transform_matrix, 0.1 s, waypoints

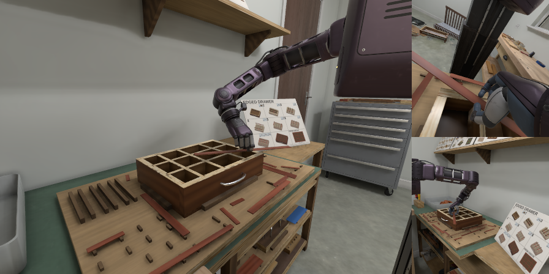R 348 -111 120, -12 -17 -98, -83 56 1, 8, tips 14 23 91, 15 49 93, 5 38 53, -9 35 47, -18 35 42. Base. Camera 106 458 322, 57 -78 -25, -81 -59 0
matrix: -0.543 -0.830 -0.124 0.348 -0.812 0.557 -0.172 -0.111 0.212 0.007 -0.977 0.120; gripper: 0.008; thumb: 0.014 0.023 0.091; index: 0.015 0.049 0.093; middle: 0.005 0.038 0.053; ring: -0.009 0.035 0.047; little: -0.018 0.035 0.042
base: 0.000 0.000 0.000

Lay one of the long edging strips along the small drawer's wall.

matrix: -0.314 -0.946 -0.076 0.345 -0.925 0.323 -0.197 -0.061 0.211 0.008 -0.977 0.120; gripper: 0.000; thumb: 0.014 0.026 0.089; index: 0.017 0.042 0.089; little: -0.018 0.034 0.043
